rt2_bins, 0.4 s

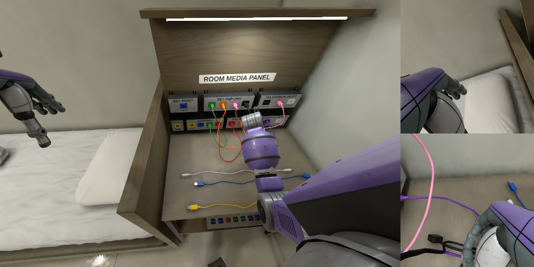R 401 -497 851, 45 -17 -88, -73 -63 -25, 0, tips 18 38 108, 20 52 109, 6 43 74, -10 40 66. L 468 152 1187, 0 0 -100, -100 0 0, 96, tips 15 12 123, 21 -106 124, 4 -106 125, -13 -107 122. Base. Head -27 46. Camera 131 -36 1376, 62 -31 -72, -45 -89 0

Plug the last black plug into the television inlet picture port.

0 128 128 128 128 128 128 254 129 135 124 130 121 123 128 128 124 128 128 124 128 128 128 128 128 128 0 128 128 128 128 128 128 128 128 128 128 128 128 128 128 128 128 128
